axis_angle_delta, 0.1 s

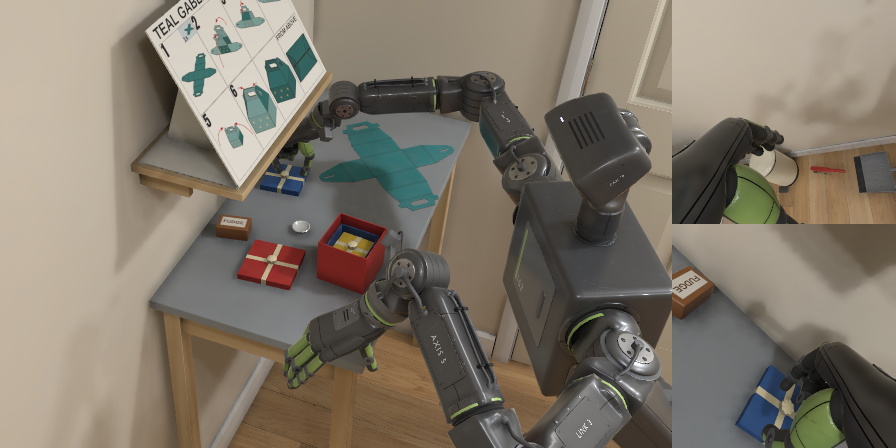R 466 -588 907, 3 1 -100, 96 -26 2, 25, tips 15 19 124, 15 74 125, 7 43 74, -10 40 66, -21 40 60. L 453 168 1115, 0 0 -100, -100 0 0, 96, tips 15 12 123, 21 -106 124, 4 -106 125, -13 -107 122, -28 -104 102. Base. Camera 573 978 2086, -11 -75 -65, -99 10 5

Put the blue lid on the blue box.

right position: 1.0 -2.6 -0.9; rotation: 0.01 0.35 -0.94 3.2; gripper: 2.5; thumb: 0.0 0.0 0.0; index: 0.0 0.0 0.0; middle: 0.0 0.0 0.0; ring: 0.0 0.0 0.0; little: 0.0 0.0 -0.1
left position: 0.0 0.0 0.0; rotation: -0.66 0.74 -0.14 0.1
